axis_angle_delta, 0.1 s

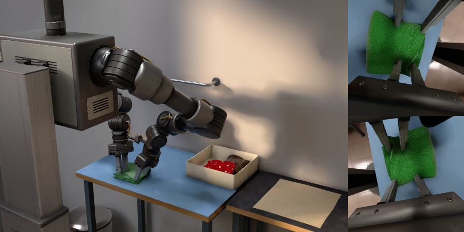R 378 -61 829, 0 41 -91, 100 0 0, 46. L 372 35 828, -15 -15 -98, -99 2 15, 24. Base. Camera -898 -1089 1640, 79 53 -32, 56 -83 -1

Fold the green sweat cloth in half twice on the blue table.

right position: 0.0 0.0 0.0
left position: 0.4 0.0 0.0; rotation: -0.18 0.88 -0.44 1.1; gripper: 1.7
base: 0.0 0.0 0.0
